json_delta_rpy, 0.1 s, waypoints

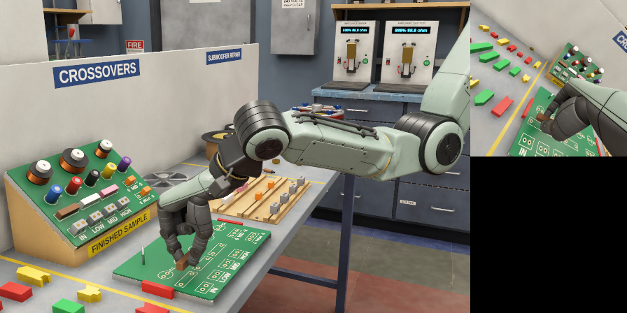R 272 636 909, 3 0 -100, 90 44 3, 0, tips 19 43 148, 22 69 150, 8 54 75, -13 51 67. Base. Camera -332 948 1279, 79 -54 -28, -56 -83 0

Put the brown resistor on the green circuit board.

{"arm": {"position": {"x": -2.9, "y": 2.9, "z": -16.2}, "rotation": {"roll": 0.8, "pitch": 0.1, "yaw": 0.6}, "thumb": {"thumb_x": 2.0, "thumb_y": 13.4, "thumb_z": -4.3}, "index": {"index_x": 2.0, "index_y": -13.4, "index_z": -4.8}, "middle": {"middle_x": -0.1, "middle_y": -0.5, "middle_z": 0.6}, "ring": {"ring_x": 0.0, "ring_y": -0.8, "ring_z": 1.4}}}
